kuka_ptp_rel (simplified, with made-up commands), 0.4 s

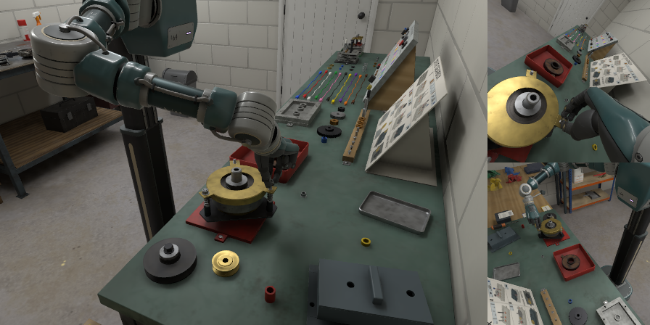R joints 71 65 -88 83 125 -64 -84, 506 -274 133, 0 6 -100, 5 100 6, 5, tips 15 36 125, 24 55 125, 6 56 125, -10 43 56, -22 42 51. Torso joints 826. Base. Camera 713 -848 534, -37 78 -51, 91 42 -2

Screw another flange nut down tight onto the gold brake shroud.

PTP_REL {A1 -0.92, A2 -0.50, A3 0.07, A4 -0.77, A5 0.05, A6 0.49, A7 -0.78}
GRIP(0.0)
